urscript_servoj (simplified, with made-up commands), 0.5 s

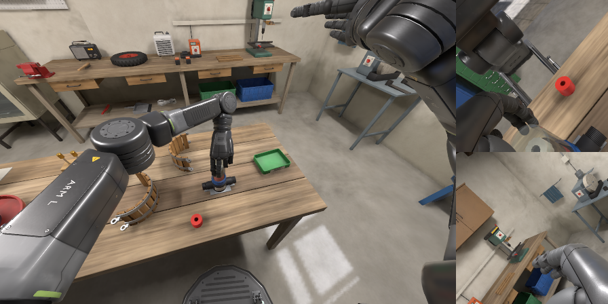R joints 98 52 -52 125 -147 92 -36, 512 -222 566, 87 48 -10, 49 -87 3, 96, tips 15 -12 123, 21 106 124, 4 106 125, -13 107 122, -28 104 102. L joints 92 -3 -95 47 119 -112 -134, 464 -1 144, 0 0 -100, 99 -13 0, 58, tips 15 -10 124, 24 -83 125, 7 -83 126, -10 -40 66, -21 -39 60. Torso joints 273. Base. Head -4 42. Camera 103 -9 585, 70 -6 -71, -8 -100 0
right: servoj([1.7170, 0.9111, -0.9043, 2.1785, -2.5666, 1.6061, -0.6303])
right: rq_move(0)
right: set_thumb([0.015, -0.012, 0.123])
right: set_index([0.021, 0.106, 0.124])
right: set_middle([0.004, 0.106, 0.125])
right: set_ring([-0.013, 0.107, 0.122])
right: set_little([-0.028, 0.104, 0.102])
left: servoj([1.6052, -0.0440, -1.6601, 0.8143, 2.0704, -1.9634, -2.3416])
left: rq_move(101)
left: set_thumb([0.015, -0.010, 0.124])
left: set_index([0.024, -0.083, 0.125])
left: set_middle([0.007, -0.083, 0.126])
left: set_ring([-0.010, -0.040, 0.066])
left: set_little([-0.021, -0.039, 0.060])
set_torso([0.273])
set_base([0.000, 0.000, 0.0000])
set_head([-0.0767, 0.7391])

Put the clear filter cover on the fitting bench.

right: servoj([1.7162, 0.9125, -0.9037, 2.1786, -2.5657, 1.6045, -0.6306])
left: servoj([1.6064, -0.0408, -1.6601, 0.8215, 2.0681, -1.9603, -2.3387])
left: rq_move(129)
left: set_thumb([0.015, -0.015, 0.124])
left: set_index([0.024, -0.078, 0.125])
left: set_middle([0.007, -0.077, 0.126])
left: set_ring([-0.010, -0.040, 0.065])
left: set_little([-0.021, -0.040, 0.059])
